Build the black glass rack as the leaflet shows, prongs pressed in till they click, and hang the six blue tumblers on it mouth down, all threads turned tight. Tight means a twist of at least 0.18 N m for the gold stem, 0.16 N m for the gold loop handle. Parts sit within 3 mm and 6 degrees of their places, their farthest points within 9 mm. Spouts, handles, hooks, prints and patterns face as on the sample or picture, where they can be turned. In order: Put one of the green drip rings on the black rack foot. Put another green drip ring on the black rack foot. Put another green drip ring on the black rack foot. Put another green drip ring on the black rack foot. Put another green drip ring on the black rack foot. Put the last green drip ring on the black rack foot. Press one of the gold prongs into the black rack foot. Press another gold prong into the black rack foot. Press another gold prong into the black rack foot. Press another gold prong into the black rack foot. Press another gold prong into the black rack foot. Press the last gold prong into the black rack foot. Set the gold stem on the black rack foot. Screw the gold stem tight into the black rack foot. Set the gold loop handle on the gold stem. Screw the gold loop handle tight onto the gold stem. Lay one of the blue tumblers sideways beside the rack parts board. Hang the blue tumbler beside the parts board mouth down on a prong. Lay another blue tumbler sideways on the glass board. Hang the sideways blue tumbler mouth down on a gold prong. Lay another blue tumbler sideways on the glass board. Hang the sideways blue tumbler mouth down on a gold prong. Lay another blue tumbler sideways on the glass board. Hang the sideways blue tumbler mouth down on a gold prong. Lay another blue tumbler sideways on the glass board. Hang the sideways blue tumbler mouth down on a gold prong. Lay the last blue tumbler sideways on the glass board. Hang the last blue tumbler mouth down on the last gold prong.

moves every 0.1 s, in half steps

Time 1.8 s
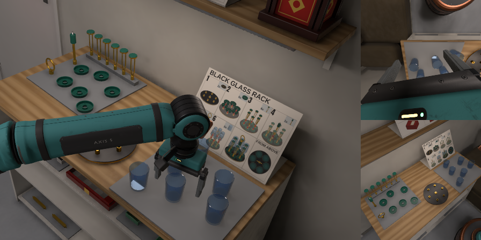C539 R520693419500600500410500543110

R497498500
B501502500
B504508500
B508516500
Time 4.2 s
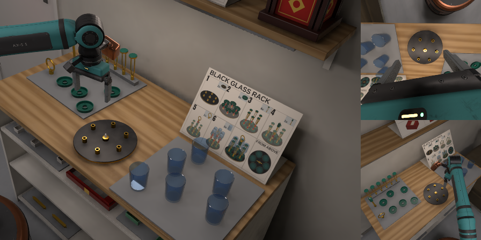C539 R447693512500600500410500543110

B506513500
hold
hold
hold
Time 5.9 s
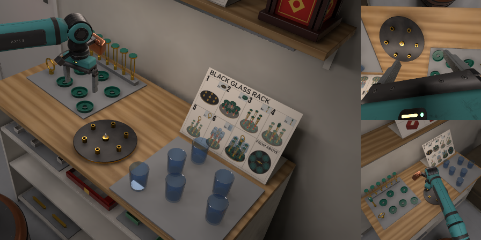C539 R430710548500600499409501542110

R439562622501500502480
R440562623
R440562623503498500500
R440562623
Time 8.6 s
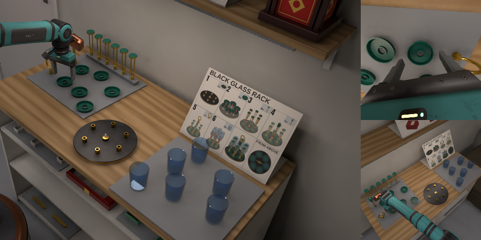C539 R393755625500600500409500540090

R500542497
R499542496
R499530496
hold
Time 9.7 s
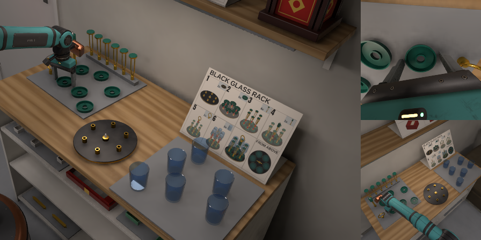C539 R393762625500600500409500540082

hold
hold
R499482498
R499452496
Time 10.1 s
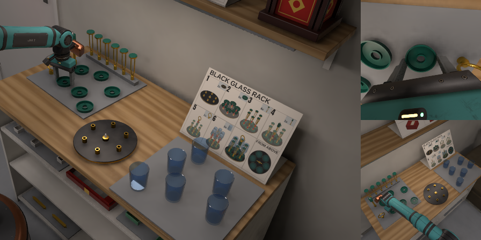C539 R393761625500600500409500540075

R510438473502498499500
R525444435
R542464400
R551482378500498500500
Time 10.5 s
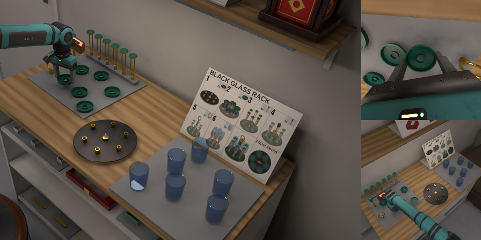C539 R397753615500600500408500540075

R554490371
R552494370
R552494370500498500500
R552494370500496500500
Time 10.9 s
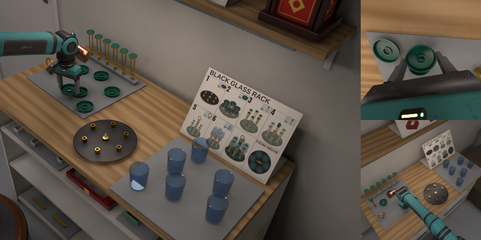C539 R406752594500600501408500539075

R554496369
R554496369
R552496370497498500500
R552494370
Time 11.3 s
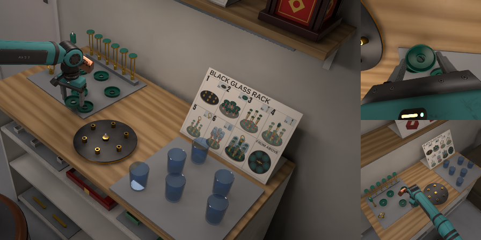C539 R415752573500600501407499537075

R552494370497498500500
R555494370499498498500
R554494369
R552494370499498498500
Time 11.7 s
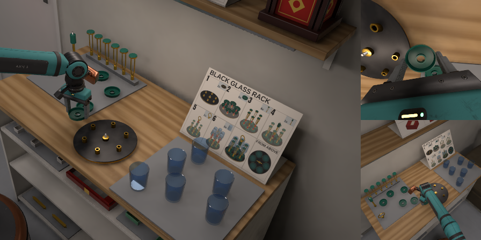C539 R424752552500600501407499536075

R552494370
R554494371499496498500
R549500382
R540510403
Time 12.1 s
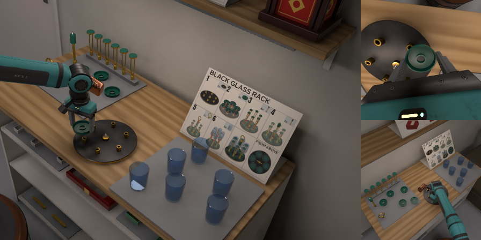C539 R433751532500600501406500535075

R525514435
R513512466
hold
R499500496
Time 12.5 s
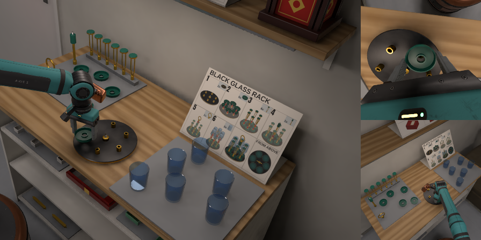C539 R435754526500600501406500535075

hold
hold
R499506498
R498514497
R498524497
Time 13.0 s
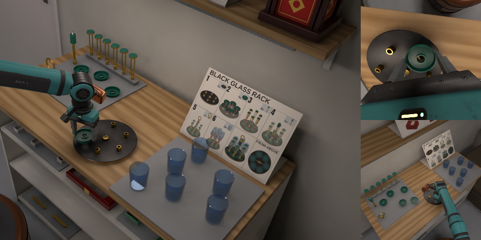C539 R435755526500600500406500535075

R498528497
R497528500
R497528500
R497520500
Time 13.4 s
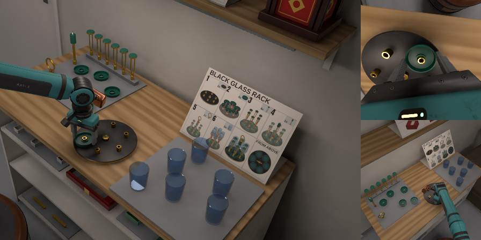C539 R435760526500600500406500535075

hold
hold
hold
R499500498500500500511
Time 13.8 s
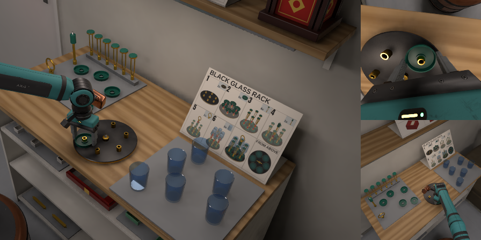C539 R435761526501600500406500535078

hold
hold
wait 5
R496496501
hold
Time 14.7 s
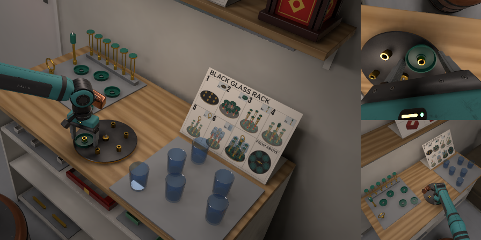C539 R435761526500600500406500535086

hold
hold
hold
R497470500
R497444507
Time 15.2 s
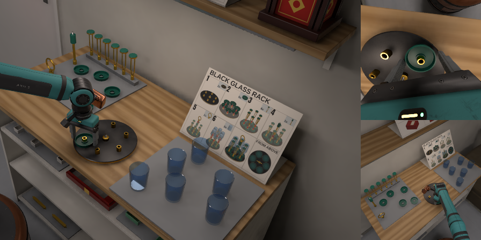C539 R435759526500600500406500535086

R491434536
R485446572500498500500
R479468605
R476484622500498500504
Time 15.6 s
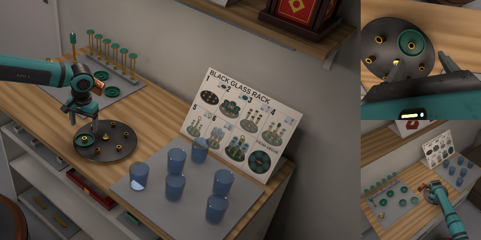C539 R433751538500600500406501534086

R474494629
R472498630
R472498630501498502500
R472496630
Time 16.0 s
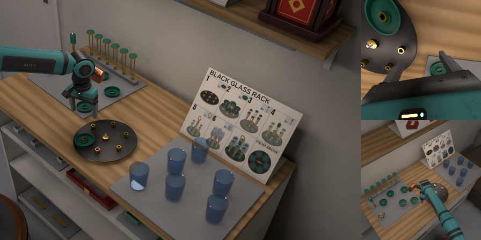C539 R429751559500600499406500533090

R475498631
R474500626
R478512601
R485522569
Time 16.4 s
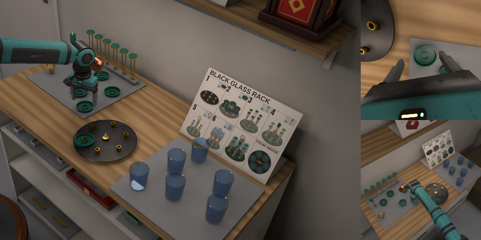C539 R425752578500600499406500533090

R491522536
hold
hold
hold
hold
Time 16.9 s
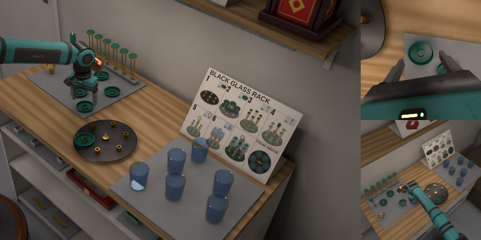C539 R425754581500600500406500533090

R497514500
R497532500
R497544500
R498544501
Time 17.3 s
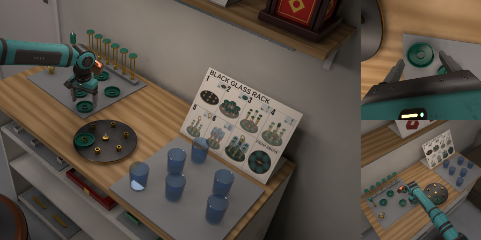C539 R425759581500600500406500533090

R497528500
R497514500
hold
hold
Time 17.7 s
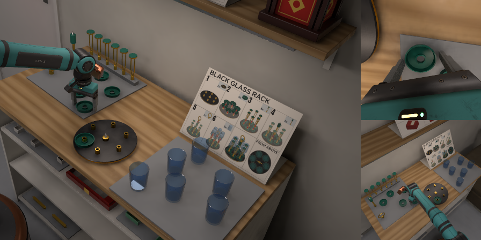C539 R424762581500600500406500533090

hold
R499498498500498500483
hold
hold
hold
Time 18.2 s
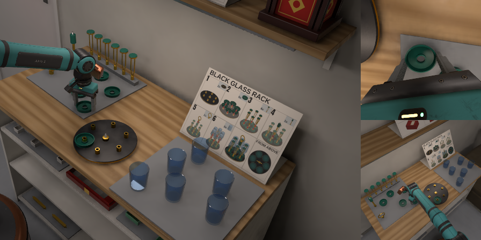C539 R425763581500600500405500532073

R501486492
R505466477500498500500
R516450450502494499500
R528442419500488497500
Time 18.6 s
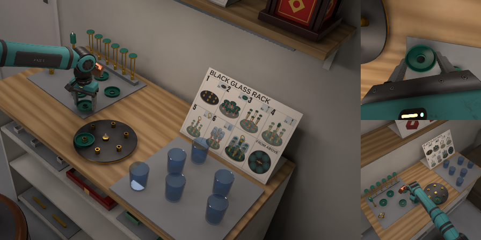C539 R426758577500600500405500530073

R535446394499484498500
R541448381499482498500
R543456377500480500500
R543460374500480500500
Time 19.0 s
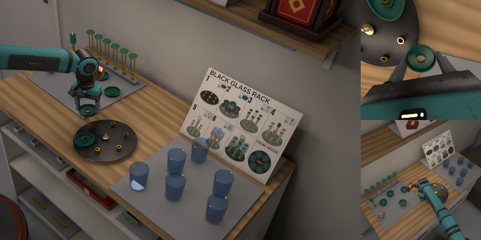C539 R433750558500600501402500520073

R545470373500480500500
R545480370497480500500
R545492370497480500500
R545502370497480500500
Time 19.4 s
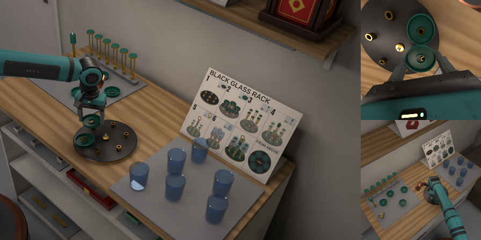C539 R441747537500600501400500509073

R545512370499480498500
R545516370499480498500
R538522385499484498500
R530528410497488500500
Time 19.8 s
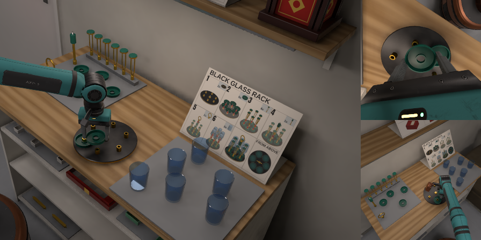C539 R448750517500600501400500499073

R518526443497492500500
R509518471
R504506488500498500500
R499500496
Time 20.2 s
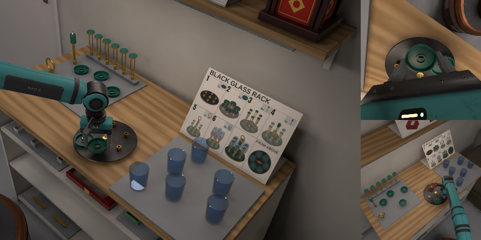C539 R450753512500600500400500496073

R499498498500500500500
hold
R497500500
R497508500
R496516498
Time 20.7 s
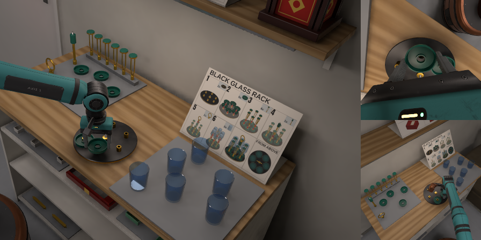C539 R450754512500600500400500496073

R497524500
R497530500
R497532500
R497530500
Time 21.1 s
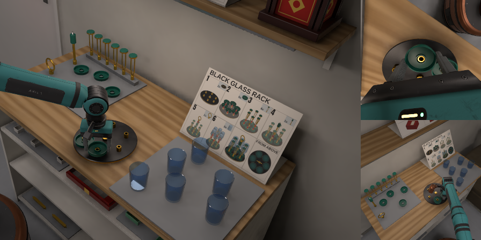C539 R450759512500600500400500496073

R499520498
hold
hold
hold
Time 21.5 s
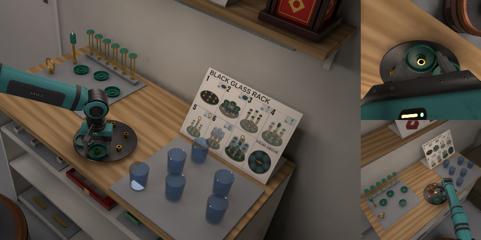C539 R450761512500600500400500496073

R497500500500500500513
hold
hold
hold
hold
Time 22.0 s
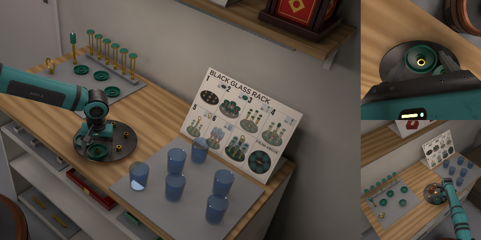C539 R450762512500600500400500496086

hold
R498462501
R494432509
R480418544
R464430584
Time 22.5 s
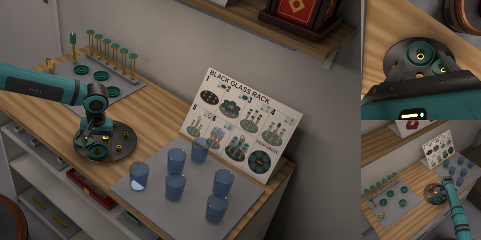C539 R449754514500600500400500496086

R452450620
R448460635500502500500
R443468638
R443472638502502499504
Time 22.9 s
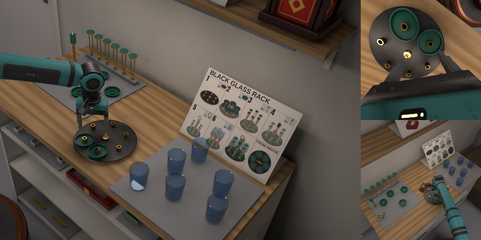C539 R442747534500600499400500497086

R443478641
R443482641
R442490644
R442498644
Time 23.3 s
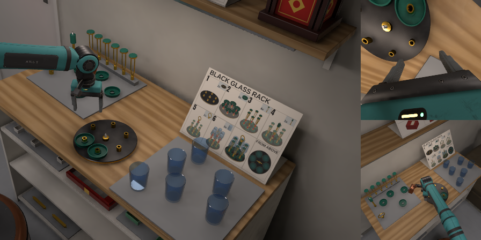C539 R433744557501600499400501497090

R444506642501502502500
R443512641
R443520641
R443524641
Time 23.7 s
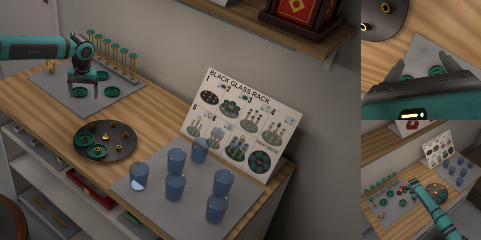C539 R424746580500600499400500498090

R443526641
R447528636
R455536610503502500500
R468540579
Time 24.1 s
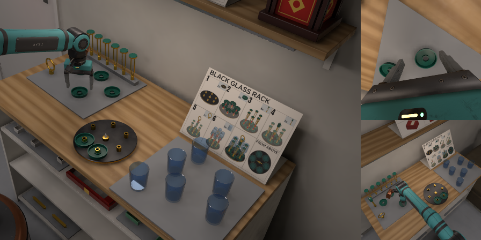C539 R415750601500600499400500498090

R481532543
hold
hold
hold
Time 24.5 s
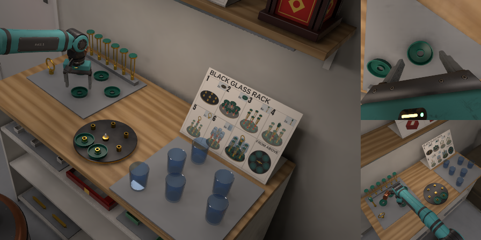C539 R413754607500600500400500499090

hold
R500516500
R500532500
R500544500
R499542498
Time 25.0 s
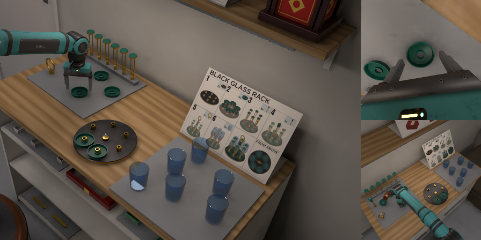C539 R413759607500600500400500499090

R499528498
R499514498
R499502498
hold
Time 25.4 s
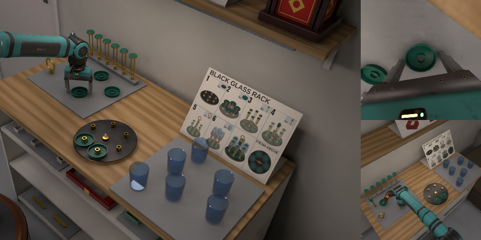C539 R413763607500600500400500499090

hold
R499498498500500500482
hold
hold
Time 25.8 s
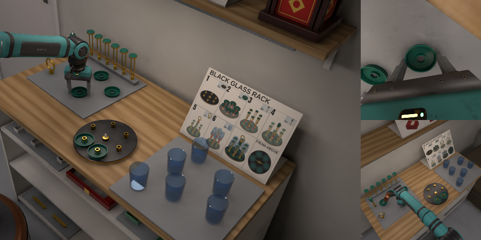C539 R413763607500600500400500499073

hold
R499494496
R506480481
R514466461500498500500
R528462429500496500500
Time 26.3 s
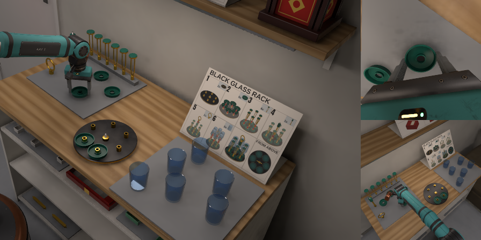C539 R415760603500600500400500498073

R540468401500494500500
R551476381499494498500
R554480371499494498500
R554482371499494498500
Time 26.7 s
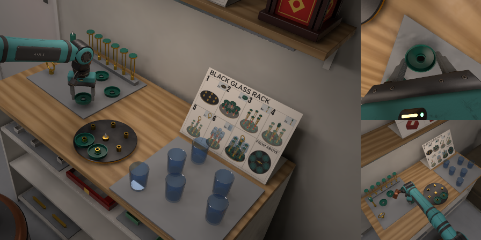C539 R423756585500600500400500495073

R554480371500494500500
R554482371500494500500
R555480370499494498500
R554480371499494498500
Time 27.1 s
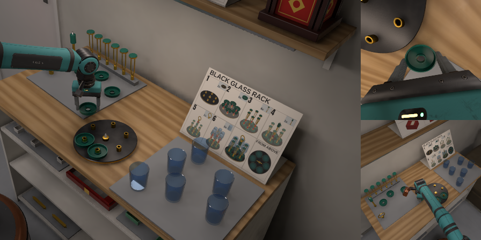C539 R432753564500600501400500491073

R552482375497494500500
R543494394
R533504418497496500500
R519510450
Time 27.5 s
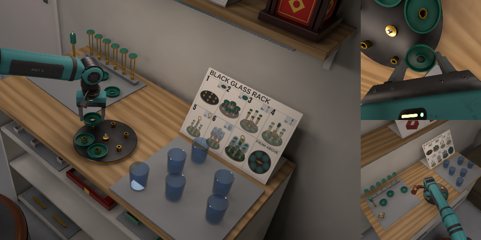C539 R439753548500600500401500489073

hold
hold
hold
hold
R497506500
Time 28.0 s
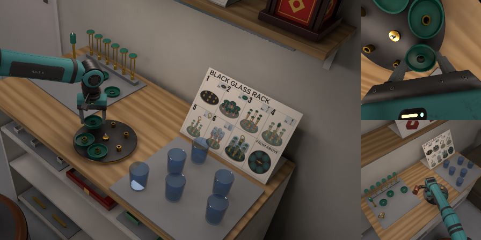C539 R440754546500600500401500488073

R496516501
R496524501
R497528500
R497530500
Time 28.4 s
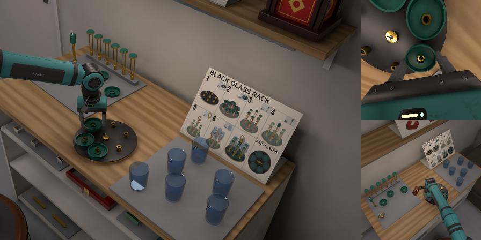C539 R440758546500600500401500488073

R497530500
R497520500
R499508498502500499500
R499500498
